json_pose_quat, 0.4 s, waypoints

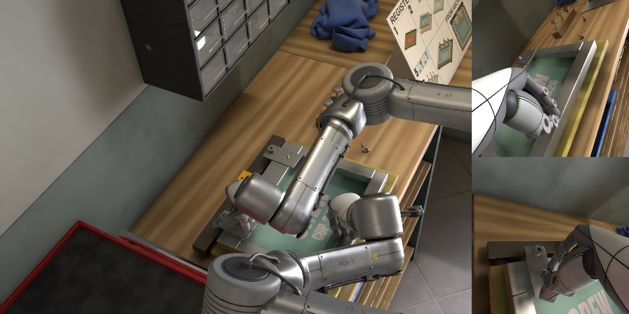R 663 -15 884, 0 0 -100, 70 -72 0, 0, tips 18 39 122, 19 63 124, 7 48 69, -11 45 62. L 435 -84 878, 1 -1 -100, -74 67 -1, 0, tips 18 -46 132, 24 -56 134, 6 -58 134, -11 -61 131. Base. Camera 222 631 1926, 38 -57 -73, -88 -45 -11
{"right": {"position": [0.663, -0.015, 0.884], "rotation": [0.001, -0.926, -0.377, 0.000], "gripper": 0.000, "thumb": [0.018, 0.039, 0.122], "index": [0.019, 0.063, 0.124], "middle": [0.007, 0.048, 0.069], "ring": [-0.011, 0.045, 0.062]}, "left": {"position": [0.435, -0.084, 0.878], "rotation": [0.001, -0.408, 0.913, -0.006], "gripper": 0.000, "thumb": [0.018, -0.046, 0.132], "index": [0.024, -0.056, 0.134], "middle": [0.006, -0.058, 0.134], "ring": [-0.011, -0.061, 0.131]}, "base": [0.000, 0.000, 0.000]}

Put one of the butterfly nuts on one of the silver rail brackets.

{"right": {"position": [0.663, -0.014, 0.878], "rotation": [0.001, -0.926, -0.378, 0.001], "thumb": [0.018, 0.045, 0.121], "index": [0.019, 0.059, 0.122]}, "left": {"position": [0.436, -0.082, 0.867], "rotation": [0.001, -0.409, 0.912, 0.000], "thumb": [0.018, -0.047, 0.132], "index": [0.024, -0.057, 0.134], "middle": [0.006, -0.059, 0.134], "ring": [-0.011, -0.062, 0.131]}}
